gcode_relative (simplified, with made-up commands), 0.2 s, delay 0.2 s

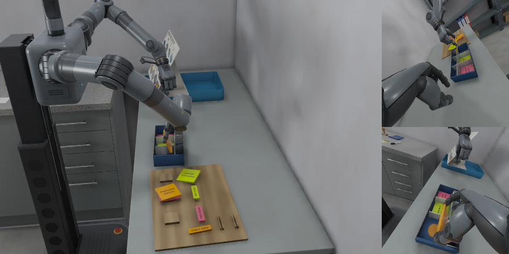R 450 -115 126, -34 0 -94, 16 99 -6, 47, tips 16 4 123, 28 90 125, 6 45 63, -14 43 56. L 464 232 171, 4 -8 -100, -38 92 -8, 10, tips 17 -28 124, 25 -65 125, 6 -44 75, -13 -40 67. Base. Camera 454 -1511 909, 6 88 -47, 100 -9 -3

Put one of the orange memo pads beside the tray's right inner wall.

T1 G91 G1 X0.0 Y0.0 Z0.0 A0.0 B0.0 C0.0 S32.1
T2 G91 G1 X0.0 Y0.0 Z0.0 A0.0 B0.0 C0.0 S9.9
